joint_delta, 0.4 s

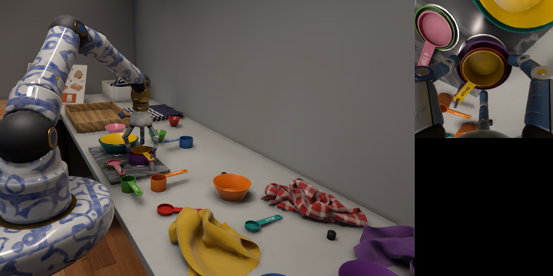R joints -65 47 -30 86 28 55 18, 436 378 79, -1 1 -100, 99 13 0, 91, tips 0 -54 146, 46 26 147, -47 27 146. Torso joints 578. Base. Camera 70 -685 503, 51 80 -33, 85 -52 4

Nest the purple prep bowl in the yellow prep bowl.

R496483494493489522508501i500500500m500500500 B500500500
